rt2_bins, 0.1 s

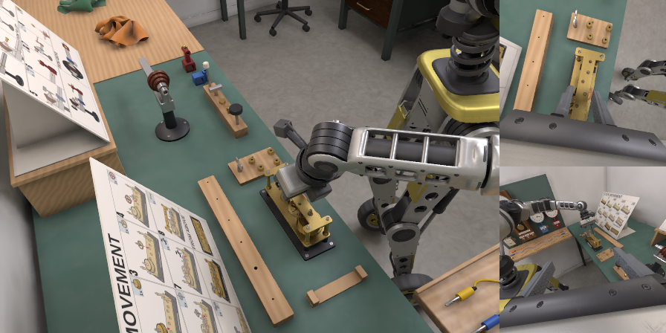R 411 -125 1195, -6 93 -35, 100 7 1, 110. L 433 335 943, 17 -38 -91, -91 -41 0, 34. Base. Camera 505 815 1536, 2 -68 -73, -100 4 -6

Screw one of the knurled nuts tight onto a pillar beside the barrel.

0 128 128 128 128 128 128 0 130 125 137 128 128 128 177 128 128 128
